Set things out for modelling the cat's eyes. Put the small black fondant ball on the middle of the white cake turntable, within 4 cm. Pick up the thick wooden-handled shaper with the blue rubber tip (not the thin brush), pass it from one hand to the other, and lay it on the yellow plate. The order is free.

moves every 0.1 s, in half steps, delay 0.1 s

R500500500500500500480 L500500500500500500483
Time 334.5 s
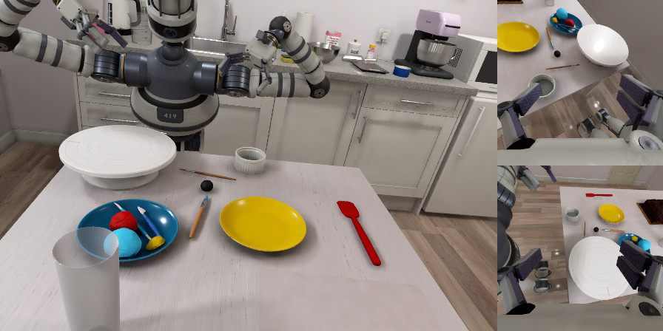C527 R421548485577561485490488401120e331558515 L502567507453564439413478544120e573576564

R511510491494494504500 L507500489502498500500
R530526476487486513461 L516502471504494502465
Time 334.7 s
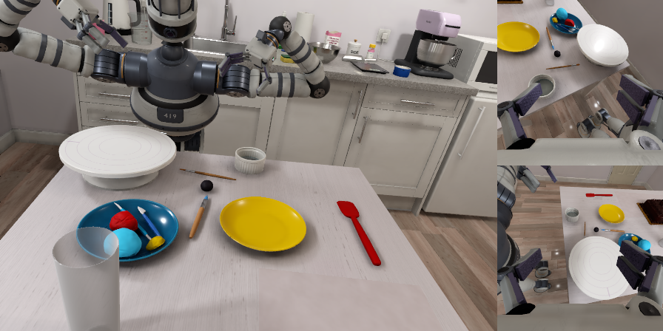C527 R422548485577562485490488401120e331558515 L503567507453564439413478544120e573576564

R549542460479478522500 L527504452508488503500
R561552452474474528460 L534504441510486503460
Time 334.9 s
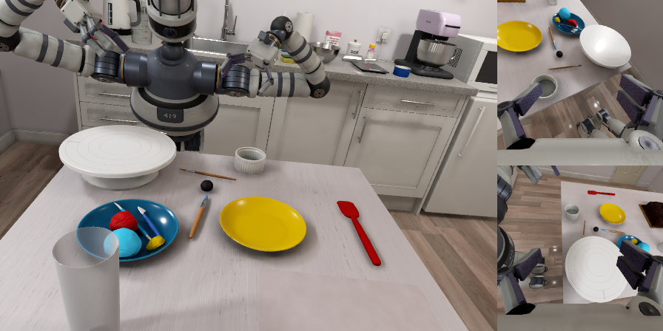C527 R425552482575565486497482402119e333557513 L504567503454565439412477541118e573576563

R566558447470470530460 L538502437510484503460
R568560445470468532460 L541504433510484503460
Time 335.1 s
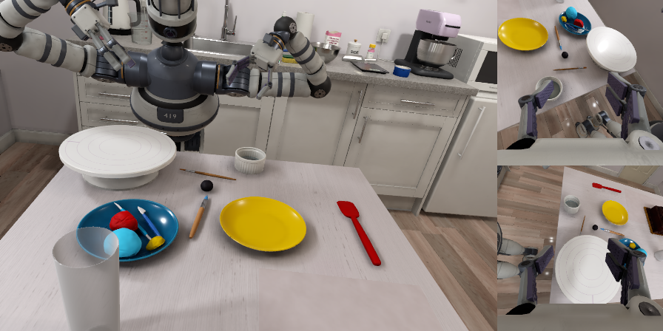C527 R432557477569571487509474404077e338555507 L508567497457567440410474536076e573575561

R570562443468468532470 L543504429510482505500
R570562443468470532462 L543504429510482505473
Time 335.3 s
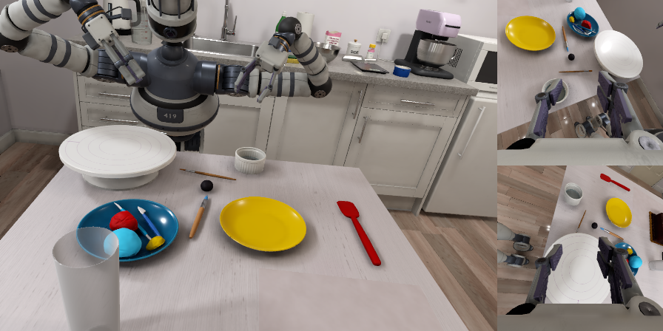C527 R438563472562577487523466409050e346553500 L512568490459569440409471530051e573574558

R570560443468470530500 L541504431512482505500
R570560441468468530500 L541504431512482503500
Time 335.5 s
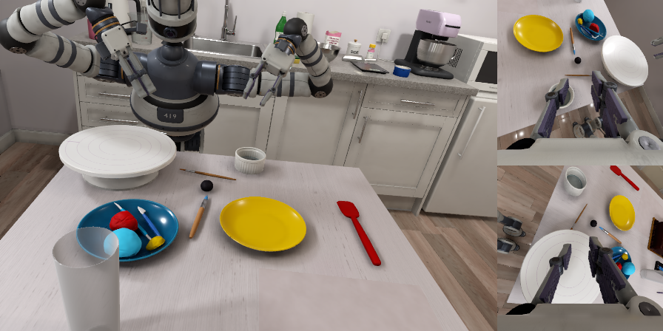C527 R446569466555582485537460416023e354552495 L516568483461570441408468523034e573573555

R570560441468468530500 L541504429510482503500
R570560443466468533500 L541502429510482503500
